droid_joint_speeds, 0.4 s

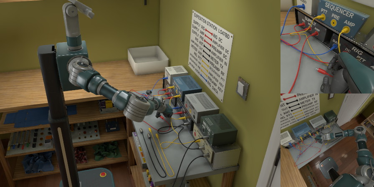R joints 72 49 -105 102 50 -26 61, 518 -64 32, -13 33 -94, 94 34 -1, 11, tips 18 29 106, 18 65 108, 6 44 74, -10 40 66, -21 39 59. Torso joints 732. Base. Camera 72 -1411 1031, 19 84 -51, 97 -23 -1

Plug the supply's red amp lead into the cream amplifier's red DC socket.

[-0.01, -0.04, -0.05, -0.10, 0.07, 0.09, -0.11, 0.89, 0.000, 0.000, 0.000, 0.000, 0.000, 0.000, 0.000, 0.000, 0.000, 0.000, 0.000, 0.000, 0.000, 0.000, 0.000, 0.000, 0.000, 0.000, 0.000]
